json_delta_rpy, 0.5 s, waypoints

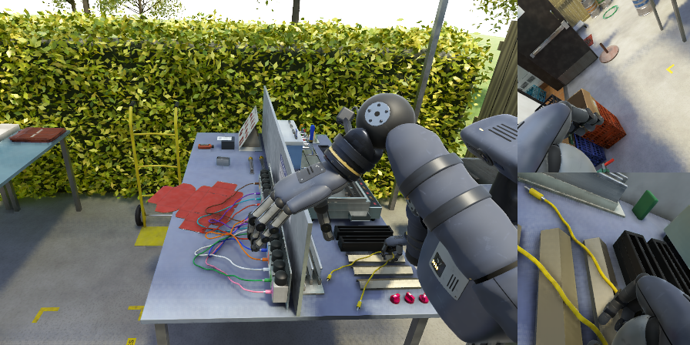R -100 -605 40, 6 8 -100, 83 -56 0, 10, tips 15 29 124, 15 65 125, 7 44 74, -10 40 66, -22 39 59. L 531 142 753, 0 0 -100, -100 0 0, 96, tips 15 12 123, 21 -106 124, 4 -106 125, -13 -107 122, -28 -104 102. Base. Camera 624 573 1081, -7 -89 -45, -100 6 4

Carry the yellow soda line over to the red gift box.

{"right": {"position": {"x": -0.2, "y": 0.0, "z": -14.4}, "rotation": {"roll": 0.1, "pitch": 0.0, "yaw": -0.1}, "thumb": {"thumb_x": -0.3, "thumb_y": -1.2, "thumb_z": 0.8}, "index": {"index_x": -0.2, "index_y": -0.4, "index_z": -0.1}, "middle": {"middle_x": -0.1, "middle_y": 0.2, "middle_z": 0.1}, "ring": {"ring_x": -0.1, "ring_y": -0.2, "ring_z": 0.2}, "little": {"little_x": 0.2, "little_y": 0.0, "little_z": 0.1}}, "left": {"position": {"x": -0.3, "y": 0.4, "z": 0.3}}, "base": {"forward": 0.1, "left": 0.0, "turn_left": 0.0}}
